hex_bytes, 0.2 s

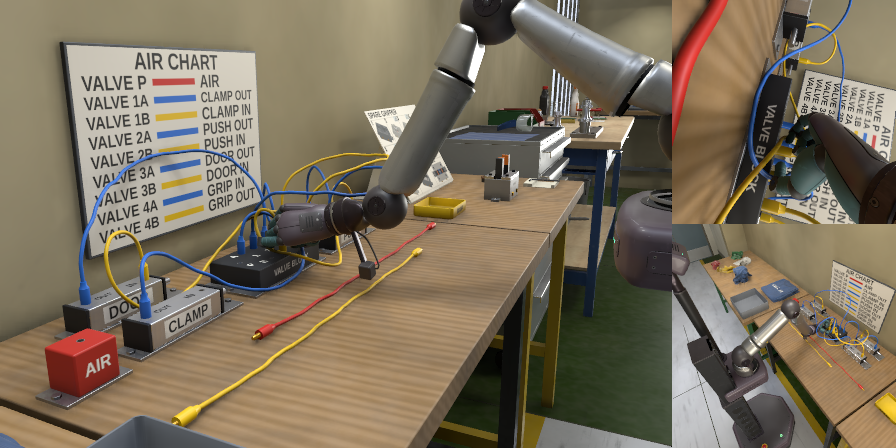R -109 309 1093, -42 45 79, -90 -11 -41, 18, tips 18 24 106, 17 71 107, 6 44 74, -10 40 68, -22 40 59. Base. Camera 366, 0 24 97, 100 2 0

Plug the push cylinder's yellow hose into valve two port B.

7F27EC6EC80B819811D038008008008017F07FB80080080080080080080C7FA80D800800800
